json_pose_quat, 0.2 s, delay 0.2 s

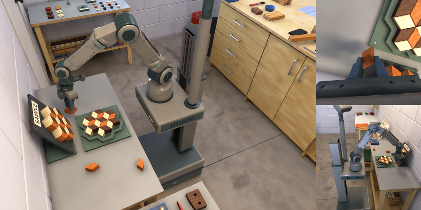R 565 -14 93, 11 5 -99, -41 91 0, 30. Base. Camera 532 963 993, -31 -64 -71, -91 42 2
{"arm": {"position": [0.565, -0.014, 0.093], "rotation": [0.060, -0.210, 0.976, 0.013], "gripper": 0.030}, "base": [0.000, 0.000, 0.000]}

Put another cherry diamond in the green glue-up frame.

{"arm": {"position": [0.523, 0.067, 0.093], "rotation": [0.058, -0.348, 0.935, 0.023], "gripper": 0.022}}
